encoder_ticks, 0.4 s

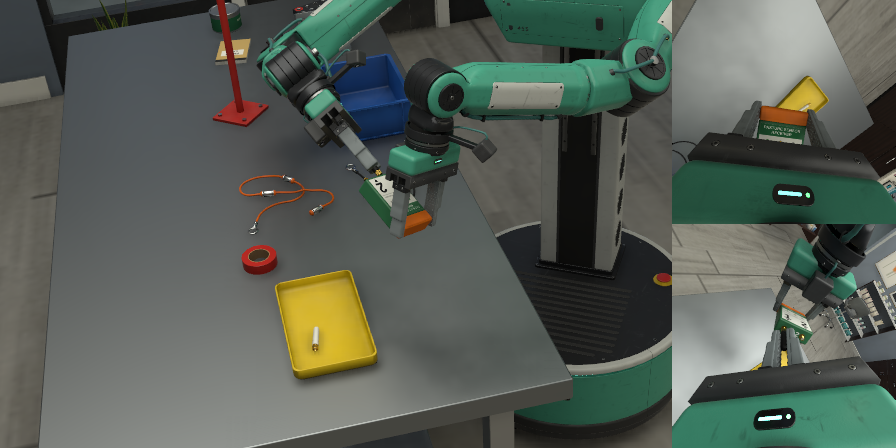R joints 56 38 -38 91 -91 60 -85, 729 -158 234, 43 77 -47, 67 7 74, 9. L joints 78 -7 -49 44 -135 92 110, 798 -64 186, 26 -13 -96, 90 -33 29, 65. Torso joints 610. Camera 1951 413 1077, -72 -38 -58, -40 91 -11
2681,2484,1613,3083,1014,2730,1079,9,2939,1963,1491,2554,517,3097,3294,65,610

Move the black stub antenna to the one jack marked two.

2683,2491,1607,3087,1014,2722,505,0,2940,1963,1490,2555,517,3097,3294,55,610
